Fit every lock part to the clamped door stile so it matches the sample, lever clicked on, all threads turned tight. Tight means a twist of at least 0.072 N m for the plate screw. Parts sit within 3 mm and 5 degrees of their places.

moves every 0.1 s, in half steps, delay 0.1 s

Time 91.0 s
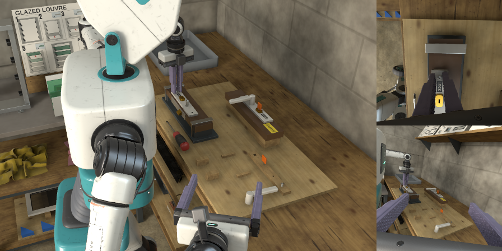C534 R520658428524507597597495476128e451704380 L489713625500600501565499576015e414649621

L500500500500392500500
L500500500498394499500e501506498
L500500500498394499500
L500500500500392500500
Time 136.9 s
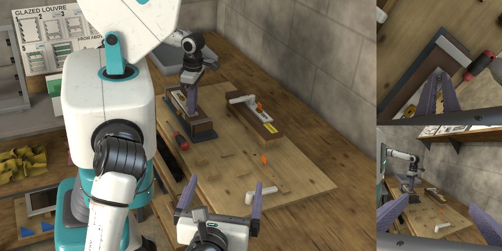C534 R520658428524507597597495476128e450703379 L504714588500600501466500406015e439644626

L498500499500500500500
hold
hold
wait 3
L500500500500454500500
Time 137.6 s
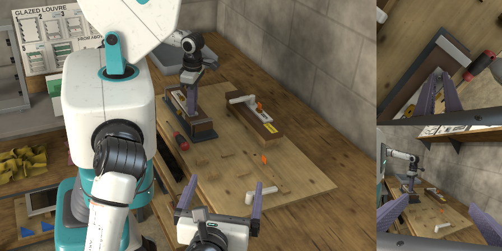C534 R520658428524507597597495476128e450703379 L504714588500600501471501404015e439644626

L500500500500408500500
L500500500500394500500
L500500500500394500500
L500500500501392498500
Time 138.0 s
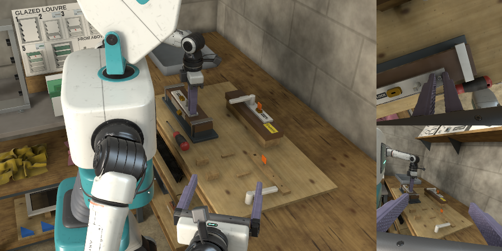C534 R520658428524507597597495476128e450703379 L504714588500600501549501413015e439644626

L500500500501392498500
L500500500498394499500
L500500500498392499500e498494499
Re505504504 L500500500500392500500
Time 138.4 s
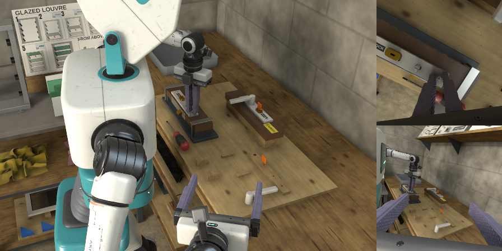C534 R520658428524507597597495476128e450703380 L504714588500600500595500468015e439644626

L500500500500394500500
Re501504498 L500500500500394500500e500496500
L500500500500392500500
L500500500501392498500
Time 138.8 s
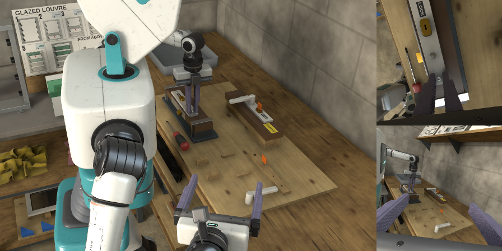C534 R520658428524507597597495476128e451703380 L504714588500600500588500548015e439644626

L500500500500392500500
L500500500500392500500
L500500500500394500500
L500500500500394500500
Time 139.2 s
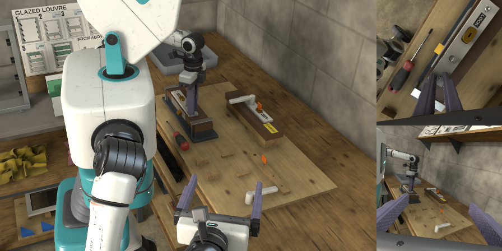C534 R520658428524507597597495476128e451703380 L504714588500600501515499599015e439644626

L500500500500392500500
L500500500500392500500
L500500500500394497500
L500500500500394497500
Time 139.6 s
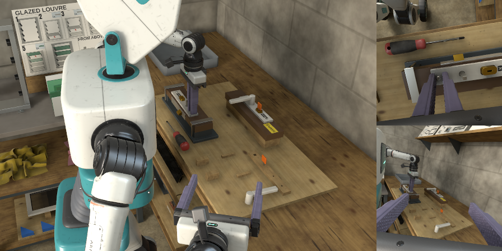C534 R520658428524507597597495476128e451703380 L504714588500600501445499584015e439645626

L500500500500392500500e501494498
L500500500500392500500
L500500500500394500500
L500502500498394499500
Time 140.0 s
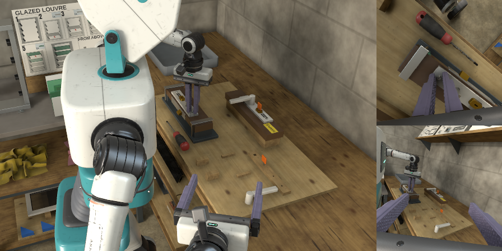C534 R520658428524507597597495476128e450703380 L504714588499600501400499507015e439644626

L502500501500392497500
L500500500501392498500
L500500500500400500500
L500500500500438500500
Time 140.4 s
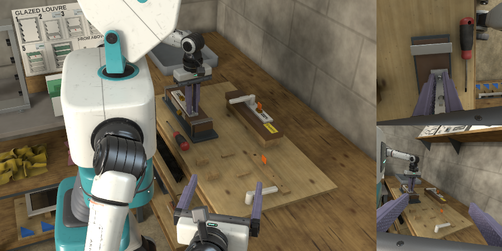C534 R520658428524507597597495476128e450703380 L504714588500600501423500436015e439644626

hold
L500500500500498500500
L500500500500500500485
hold
hold
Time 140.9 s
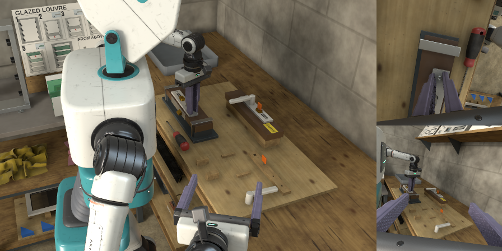C534 R520658428524507597597495476128e450703380 L504714588500600501426500433015e439644626

hold
hold
hold
L502500501500508500500
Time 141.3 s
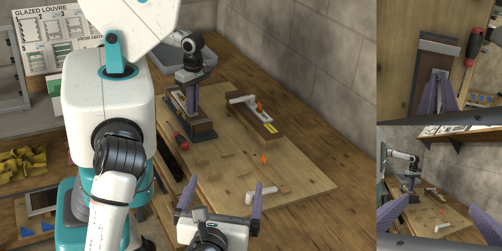C534 R520658428524507597597495476128e450703380 L504714588500600501426500433008e439644626

L502500501500546500500
L502500501500586500500
Re501500498 L502500501500604500500e498494499
L502500501500608500500
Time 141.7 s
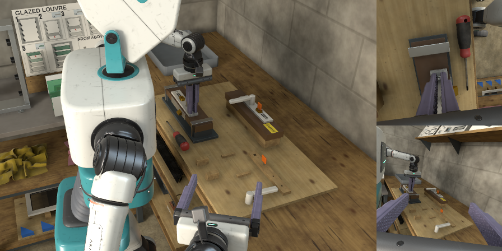C534 R520658428524507597597495476128e450703380 L504714588500600501402500482008e439644626

L500500500500608500500
L500500500500608500500
L500500500502608501500
L500500500502606501500
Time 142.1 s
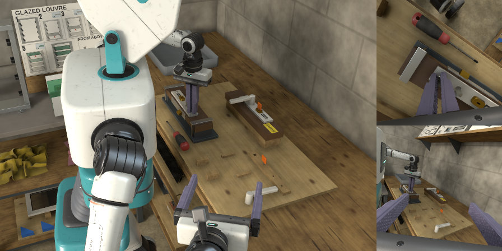C534 R520658428524507597597495476128e450703380 L504714588500600501421500561008e439644626

L500500500500606503500
L500500500499608502500
L499498502500608500500
L499498502500608500500
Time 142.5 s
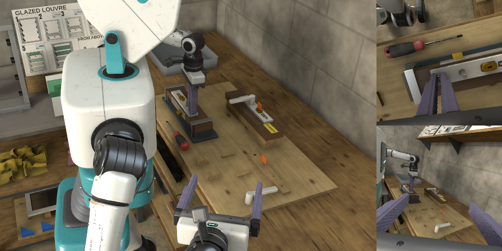C534 R520658428524507597597495476128e450703380 L504714588500600500502500600008e439645626

Re501500498 L499498502502608501500e503494500
L499500502502606501500
L499498502502606501500
L499498502502608501500
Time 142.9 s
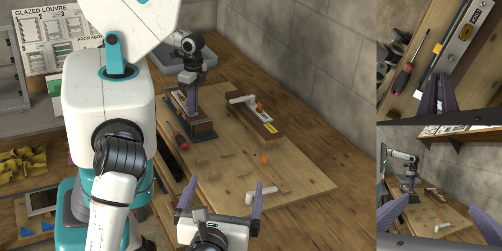C534 R520658428524507597597495476128e450703380 L504714588500600500574500567008e439644626

L500498503500608500500
L500498503500608500500
L500498503502608501500
L500498503503608500500
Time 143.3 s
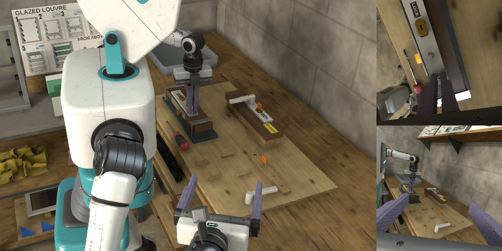C534 R520658428524507597597495476128e450703380 L504714588499600500600501500008e439644626

L500498503501606498500
Re501500498 L500498503500606500500e500494500
L500498503500608500500
L500498503500608500500
